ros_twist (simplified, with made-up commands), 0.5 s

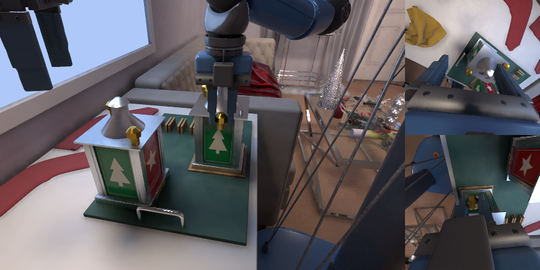R 379 -6 973, 0 0 -100, 99 -15 0, 25. L 630 73 1097, 3 -2 -100, 18 -98 3, 94. Base. Camera 439 402 1179, -5 -86 -51, -100 6 0

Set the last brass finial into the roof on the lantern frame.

right_twist: {linear: {x: -0.073, y: -0.072, z: 0.050}, angular: {x: 0.00, y: -0.01, z: 0.65}}
right_gripper: {position: 0.016}
left_twist: {linear: {x: 0.000, y: 0.000, z: 0.000}, angular: {x: 0.00, y: 0.00, z: 0.00}}
left_gripper: {position: 0.094}
cmd_vel: {linear: {x: 0.000, y: 0.000}, angular: {z: 0.000}}
